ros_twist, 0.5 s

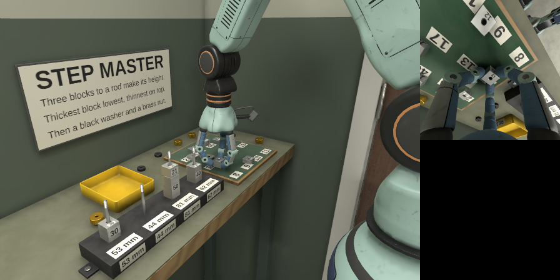R 388 -81 18, 0 0 -100, -28 96 0, 24, tips 0 -19 146, 18 10 146, -18 10 146. Base. Camera 12 482 354, 54 -75 -38, -82 -58 -1

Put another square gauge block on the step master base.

twist: {linear: {x: 0.001, y: 0.005, z: 0.123}, angular: {x: 0.00, y: 0.00, z: 0.00}}
gripper: {position: 0.009}
thumb: {thumb_x: 0.000, thumb_y: 0.000, thumb_z: 0.000}
index: {index_x: 0.000, index_y: 0.000, index_z: 0.000}
middle: {middle_x: 0.000, middle_y: 0.000, middle_z: 0.000}
cmd_vel: {linear: {x: 0.000, y: 0.000}, angular: {z: 0.000}}
